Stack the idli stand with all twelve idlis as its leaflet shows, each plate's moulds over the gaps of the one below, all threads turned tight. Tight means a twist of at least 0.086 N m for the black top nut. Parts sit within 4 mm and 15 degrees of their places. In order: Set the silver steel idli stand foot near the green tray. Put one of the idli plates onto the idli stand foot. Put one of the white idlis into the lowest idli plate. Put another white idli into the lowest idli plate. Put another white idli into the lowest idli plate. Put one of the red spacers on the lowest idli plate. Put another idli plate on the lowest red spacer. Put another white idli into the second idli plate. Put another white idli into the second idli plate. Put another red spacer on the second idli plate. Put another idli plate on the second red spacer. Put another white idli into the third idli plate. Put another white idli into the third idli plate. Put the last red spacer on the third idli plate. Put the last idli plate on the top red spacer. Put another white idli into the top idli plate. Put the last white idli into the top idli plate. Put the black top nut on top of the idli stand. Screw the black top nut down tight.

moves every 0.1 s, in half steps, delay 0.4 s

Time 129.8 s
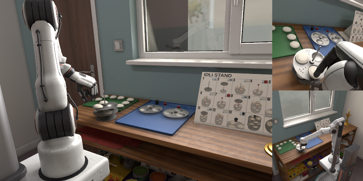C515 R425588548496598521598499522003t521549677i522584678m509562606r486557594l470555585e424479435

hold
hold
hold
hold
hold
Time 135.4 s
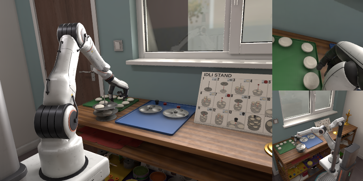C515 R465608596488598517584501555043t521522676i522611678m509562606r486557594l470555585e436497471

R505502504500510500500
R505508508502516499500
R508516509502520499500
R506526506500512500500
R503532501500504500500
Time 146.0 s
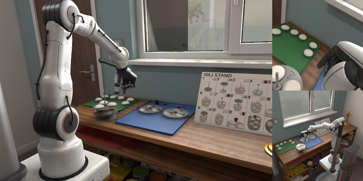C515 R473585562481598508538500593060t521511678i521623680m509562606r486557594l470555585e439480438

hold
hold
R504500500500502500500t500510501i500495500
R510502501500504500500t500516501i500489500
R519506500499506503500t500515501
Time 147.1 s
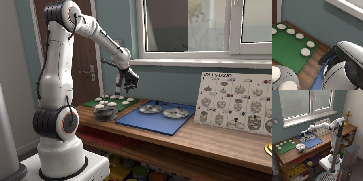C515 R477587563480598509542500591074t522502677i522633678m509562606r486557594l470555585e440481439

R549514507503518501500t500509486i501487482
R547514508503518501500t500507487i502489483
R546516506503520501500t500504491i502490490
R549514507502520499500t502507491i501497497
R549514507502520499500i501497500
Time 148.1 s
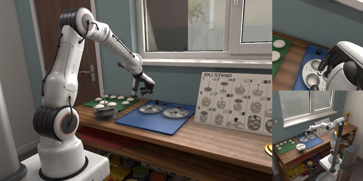C515 R503596568481596518571501571025t523534656i524597656m509562606r486557594l470555585e449486450

R549514507504520500500t501503500i500499500m499500500r500500501l500501500
R547514508503520498500i500498500r500501500l501500500
R549514507502520499500t500503499i500496499m500500497r500501497l500500498
R549514507503520501500t500501500i500501500m500500501r499500500l500499500
R549514507503520501500m500500501r500500501l500500501
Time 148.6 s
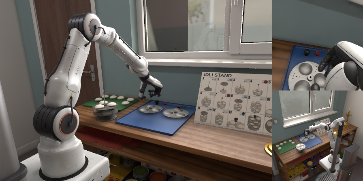C515 R515600571482596523581501559022t523535654i524595656m509562606r486557594l470555585e454490456

R547514508503518498500
R547514508503518498500
R547514508502520499500
R550514509502520499500
R550514509503520498500
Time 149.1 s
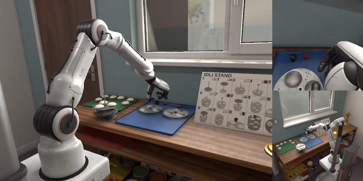C515 R530605574486595529591501541018t524539654i524594656m509561605r486557593l470555584e460496461

R547514508503520498500
R547514508503520498500
R547514508504520500500
R546514509504520500500
R543512508502518499500
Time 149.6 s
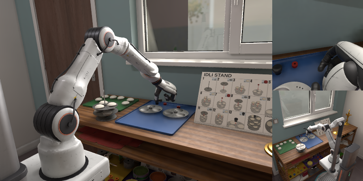C515 R543609577491594533597501525018t524539654i524595656m509562605r486558594l470556585e465503467

R536510508501514497500
R529508505502512499500
R518504503502508499500
R512500500501506497500
R504498500
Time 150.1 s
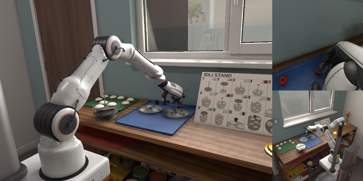C515 R556614580497593536600501507018t524539654i524595656m509562605r486558594l470556585e470511473

hold
hold
hold
hold
hold
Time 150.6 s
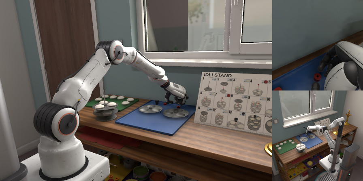C515 R562615581500593537600500500018t524539654i524595656m509562605r486558594l470556585e472516476

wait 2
R513504499
R525514498
R522524498501500502500
R512528500
R503526498502500499500
R499520498
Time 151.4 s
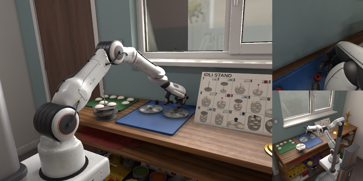C515 R563616581500593537600500500018t524539654i524595656m509562605r486558594l470556585e473516476

R499508498
hold
hold
R499498498
Rt500503500i500498500
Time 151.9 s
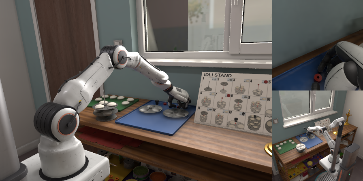C515 R566622581500593537600500500018t524539654i524595656m509562605r486558594l470556585e476521477

Rt500505500i500495500
hold
Ri500495500
Rt500501500i500495500
Rt500501500i500495500
Rt500502500i501495500
Rt500503500i501495500
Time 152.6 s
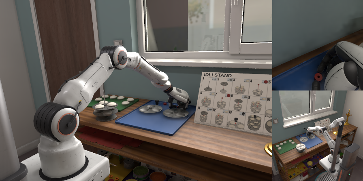C515 R566623581500593537600500500012t524543654i524591656m509561605r486558594l470556585e476521477

Rt500504500i501495500
Rt500500499i500499499
Rt500502498i500497497m500500497r500500497l500500497
Rm500500495r500500496l501500496
Rt501504499i501496499r500500496l501501496
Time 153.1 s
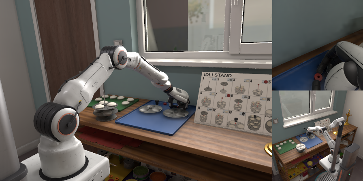C515 R566623581500593537600500500007t524545655i525585657m509561605r486558594l470556585e476521477

Rm500500495r500500496l501501496
Rm500500496r500500496
Rm500500496r500501496l500501497
Rm500500496r500501496l500501497
R499496498t500505499i500496498m500500496r499501496l500501497
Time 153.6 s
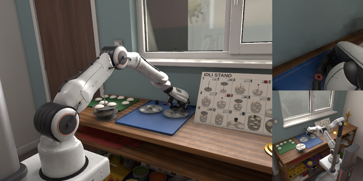C515 R566623581500593537600500500006t524545654i526584656m509561601r486557590l470556581e476521478

R499482498t501507498i501493497m500501497r499501497l500501497
R493466497t501507497m500501497r499501497
R466452491500498500500t501508497i501492496m500501497r500502497l500501498
R436448484500494500500m500501497
R416450479500492500500m500501498r500502498l500501499
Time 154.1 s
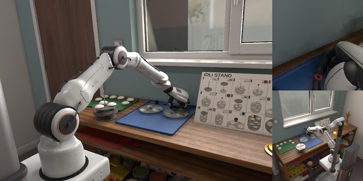C515 R566623581500593537600500500006t525546654i526584657m509562594r486558584l470558576e476521477

R408458477498492501500
R405464477498490501500
R404466475498490501500
R403466473499490503500
R405468477499490503500
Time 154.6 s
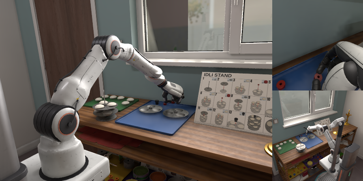C515 R554612579499592538600499504006t525547654i525584657m509563589r486560580l469559573e468508472

R405468477499488503500
R402468476497488502500
R404466475497490502500
R405468477499490503500
R405468477499490503500
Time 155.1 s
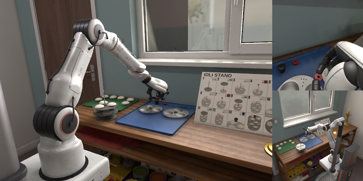C515 R531603573497592538599499511006t525547654i525584657m509564589r486561580l469560573e454493461

R402468476499490503500
R404466475499488503500
R404466475498488504500
R405468477497490502500
R402468476498490501500
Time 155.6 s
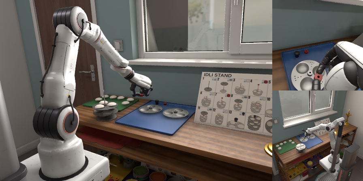C515 R502593567493592537598499521006t525547654i525584657m509564589r486561580l469560573e442484448

R404466475499488503500
R405466477498488504500
R405468477498490504500
R412470480499490503500
R433476483499492503500
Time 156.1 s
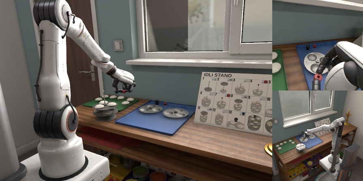C515 R476584561490593536596498529006t525547654i525584657m509564589r486561580l469560573e433479433

R458484489498494504500
R480494494
hold
R499498498500498500500
R502498499500498500500
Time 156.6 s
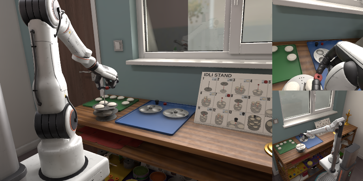C515 R452576555487592536593498537006t525547654i525584657m509564589r486561580l469560573e429477421

hold
R499500506
R496502512
R490504522
R489506528
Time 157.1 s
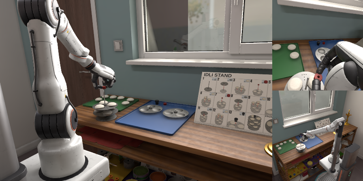C515 R449575555486593535592499539006t525547654i525584657m509564589r486561580l469560573e429477419

R490510522
R496508512
R498504501
hold
R501498497
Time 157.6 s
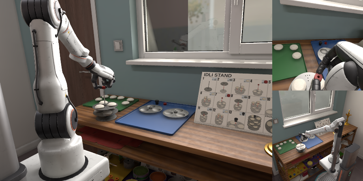C515 R448576559486593534592500539006t525547654i525584657m509564589r486561580l469560573e429478425

Rt499507498
hold
hold
hold
R503500498
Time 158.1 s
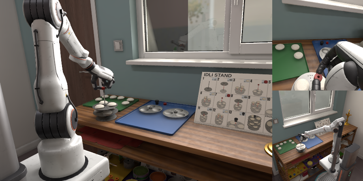C515 R447578561486593535592500539006t525547654i525584657m509564589r486561580l469560573e429478427

hold
hold
R501498497
hold
R501500497
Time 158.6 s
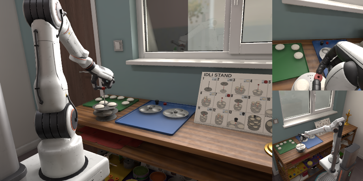C515 R447578561486593535592500539006t524547654i525584657m509564589r486561580l469560573e429478427

R501504497
R500506500
R500506500
R501504497t501508497
R501502497
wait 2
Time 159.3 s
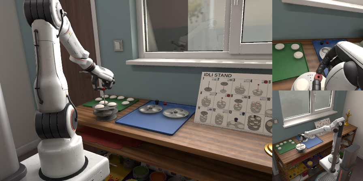C515 R447579561486593535592500539006t524547654i525584657m509564589r486561580l469560573e429478427

hold
R501508497
R501520497
R502536499
R502546499
R503554498
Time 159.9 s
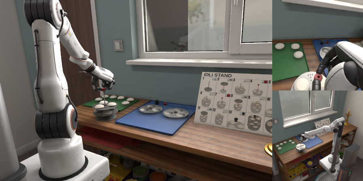C515 R447580561486593535592500539006t524547654i525584657m509564589r486561580l469560573e429478428

R502554496
R502544499
R502536499
R501528497
R501518497
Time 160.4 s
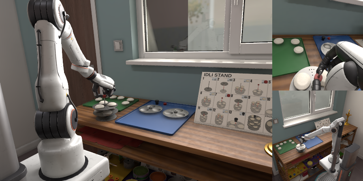C515 R447592561485593534592500539006t524547654i525584657m509564589r486561580l469560573e429479433

R501508497
hold
R502498499
hold
hold
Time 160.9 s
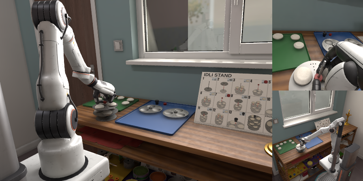C515 R447600561485593534592500539006t524547654i525584656m509564589r486561580l469560573e429480439

hold
Rt500504499i500496499
Rt501500500i500499500
Rt500499500i500501500
Rt500499499i500502499
Rt500498499i500502499
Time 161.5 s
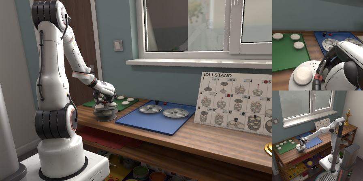C515 R447600561485593534592500539006t524547654i525584656m509564589r486561580l469560573e429480439

Rt500498500i500503500
Rt500494501i499506500m500499506r500497504l501497503
Rt500496500m500499508r500496505l500498504
Rt500499500m500500508r500498509l501497508
Rm500500508r500499506l501499505
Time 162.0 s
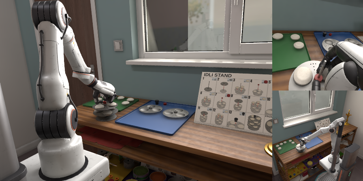C515 R447600561485593534592500539010t524544654i525586656m509564589r486561580l469560573e429480439

R501492497m500499507
R501478497m500500503r500500503l501500502
R504460488m500500503r500500503l500500502
R510442470r500500503l500500502
R513426461r500500503l500500502
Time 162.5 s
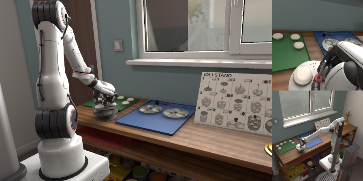C515 R447600561485593534592500539015t524541655i524592656m509562601r486557589l469556580e429480439

R510420470m500500501
R505428485m500500501l501500502
R503448493l501499501
R502472496
R502488499
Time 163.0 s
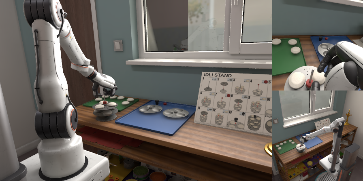C515 R449586556486592535592500539015t524541655i524592656m509562605r486557593l469556583e429478427

hold
hold
hold
R517500504500498500500t500498500i500503500
R534502509500494500500
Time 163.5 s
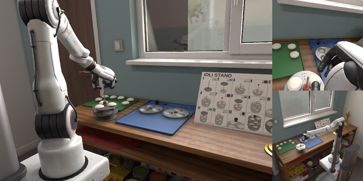C515 R449576555486593535592500539015t524541655i524592656m509562605r486557594l470555585e429477420

R558508518500490500500
R579510524500486500500
R592514527500484500500
R595516528502484499500
R592520527502484499500
R587522526503486501500
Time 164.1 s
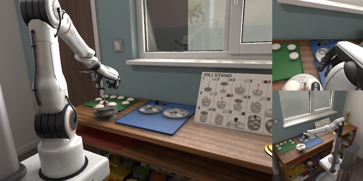C515 R456578557484593534590500543018t524539655i524595656m509562605r486557594l470555585e430478423

R580522523504488500500
R575524522503488498500
R571528519502488499500
R569532520502488499500
R568536521503486498500
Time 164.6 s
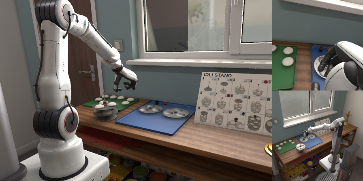C515 R480583565478593530582502557018t524539655i524595656m509562605r486557594l470555585e436480436

R568544521503486498500
R569552520502486499500
R569560520502486499500
R562564520504486500500
R545558515504488500500
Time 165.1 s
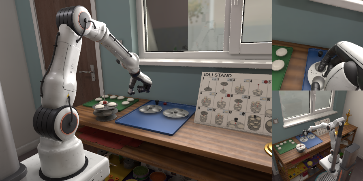C515 R499592571474593527574501567018t524539655i524595656m509562605r486557594l470555585e448485449

R523544507503492501500
R507524503502496499500
hold
hold
hold
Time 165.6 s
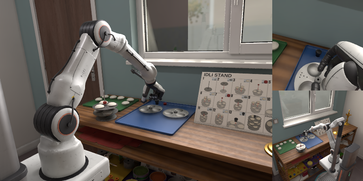C515 R515607576471593523565501576018t524539655i524595656m509562605r486557594l470555585e463497461

hold
hold
hold
R497498499
hold
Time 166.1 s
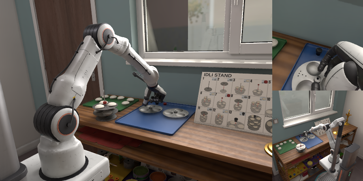C515 R517612577471593523563500578018t524539655i524595656m509562605r486557594l470555585e465499463

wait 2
R504504502
R510512508
R513522509
R509524506
R504524502
R502520499
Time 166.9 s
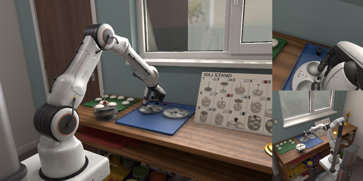C515 R517612577471593523563500578018t524539655i524595656m509562605r486557594l470555585e465499463

R501516497502500499500
R499514498
hold
hold
R499500498t500504500i500498500
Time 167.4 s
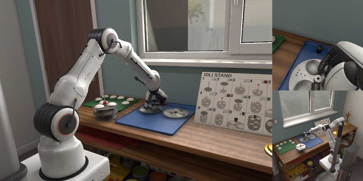C515 R519619579471593523563501578018t524539655i524595656m509562605r486557594l470555585e468503466

Rt500506500i500496500
Ri500496500
Ri500496500
Ri501496501
Ri501496501
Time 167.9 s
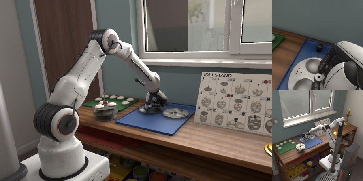C515 R519621579471593523563500578017t525540654i524594656m509562605r486557594l470555585e468504467

Rt499496500i500496500
Rt500496500i500495500
Ri500495500
Ri500495500
Rt500507499i500497498m500500499r500500498l500501499
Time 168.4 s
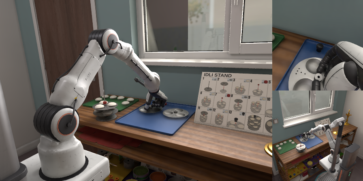C515 R519621579471593523563500578009t525545654i526587657m509562605r486557594l470555585e468504467

Rt501513496i502493495m500500495r500500496l501501496
Rt501517494i502489493r500500496
Rt501512496i502490495m500500495r500500496l501501496
Rt500507498i501493497m500500496r500500496l501501496
Rt500505499i501494498m500500496r500500496
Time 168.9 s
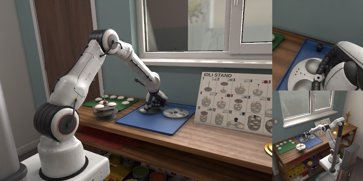C515 R519621579471593523563500578007t525544654i526583656m509562604r486557593l470556584e468504467

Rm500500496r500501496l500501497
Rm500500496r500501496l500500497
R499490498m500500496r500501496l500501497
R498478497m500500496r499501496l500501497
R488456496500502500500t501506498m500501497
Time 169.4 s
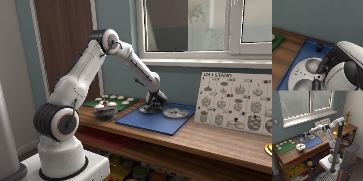C515 R519621579471593523563500578005t525546654i526583656m509562597r486557587l470557578e468504467

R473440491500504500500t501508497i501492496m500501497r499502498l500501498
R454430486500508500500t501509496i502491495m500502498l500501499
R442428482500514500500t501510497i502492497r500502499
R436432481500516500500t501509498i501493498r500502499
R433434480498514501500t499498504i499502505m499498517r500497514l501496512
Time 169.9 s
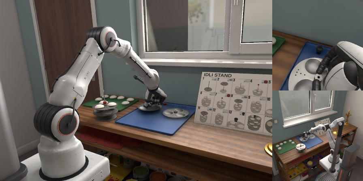C515 R517615579471593524564500577004t525547654i526582656m509563590r486558581l469559573e466502465

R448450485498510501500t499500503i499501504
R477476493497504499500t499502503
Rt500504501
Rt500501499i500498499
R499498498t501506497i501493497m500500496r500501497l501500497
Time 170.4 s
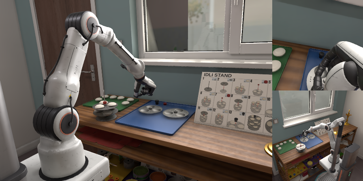C515 R501596575475592529573499568000t525555653i527575655m509561598r486558588l469556579e452489453

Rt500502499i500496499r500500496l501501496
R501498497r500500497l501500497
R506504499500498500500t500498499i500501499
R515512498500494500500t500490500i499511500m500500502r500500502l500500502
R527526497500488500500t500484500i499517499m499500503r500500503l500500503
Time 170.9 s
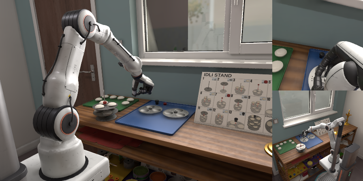C515 R500595574475593528574500568000t525557654i527574656m509562603r486557592l470556582e449487452

R540536496501484502500t500484502i498518500m499500503r500500503
R550544497501482502500m500500502r500500502l500500502
R554550497502480499500t500497500
R547544496502482499500
R536532497503486501500t500500499
